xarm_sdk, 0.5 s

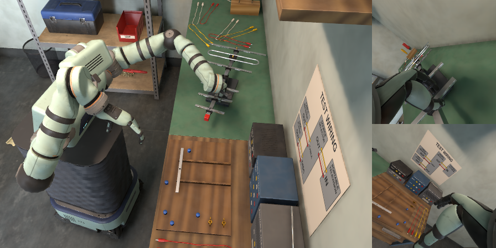R 483 -265 454, 0 0 -100, 100 0 0, 81, tips 13 -10 103, 18 89 104, 3 90 105. L 650 307 108, 2 3 -100, -10 -99 -4, 20, tips 13 -23 105, 17 -56 105, 4 -55 105. Base. Camera 814 -737 1134, -20 62 -76, 95 30 -1
right.set_servo_cartesian([483.5, -264.9, 454.2, -179.8, -0.1, 89.9])
right.set_gripper_position(850)
right.move_thumb(12.6, -10.4, 103.3)
right.move_index(17.8, 89.0, 104.3)
right.move_middle(3.4, 89.6, 105.3)
left.set_servo_cartesian([650.0, 307.1, 108.0, -177.9, -0.7, -5.6])
left.set_gripper_position(210)
left.move_thumb(12.5, -23.0, 104.7)
left.move_index(17.5, -55.9, 105.3)
left.move_middle(4.0, -55.2, 105.1)
base.move(0.0, 0.0, 0.0)

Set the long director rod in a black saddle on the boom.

right.set_servo_cartesian([483.4, -265.0, 454.3, -179.8, -0.2, 89.9])
right.move_thumb(12.6, -10.3, 103.3)
left.set_servo_cartesian([633.2, 237.3, 131.9, -178.4, -0.5, -19.9])
left.set_gripper_position(225)
left.move_thumb(12.6, -22.4, 104.4)
left.move_index(17.2, -55.9, 105.4)
left.move_middle(3.0, -56.2, 105.1)
